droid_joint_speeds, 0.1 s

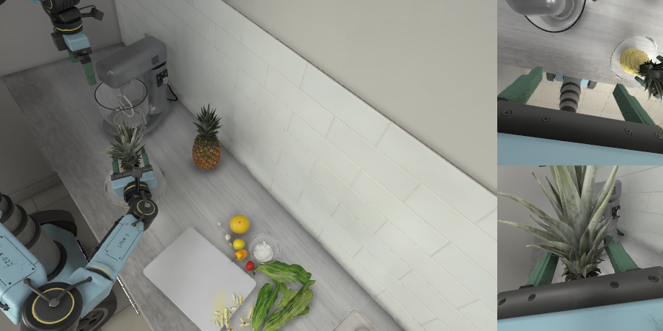R joints 52 80 -74 116 7 37 59, 400 -203 999, 31 95 1, 95 -31 7, 70. L joints 124 14 -93 84 -57 99 -108, 397 15 1163, 0 0 -100, 0 -100 0, 110. Torso joints 233. Camera 216 -851 1763, 46 43 -78, 77 -62 12

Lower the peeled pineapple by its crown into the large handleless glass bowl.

[-0.05, -0.03, -0.01, -0.04, 0.02, 0.02, -0.08, 0.40, 0.00, 0.00, 0.00, 0.00, 0.00, 0.00, 0.00, 0.00, 0.000]
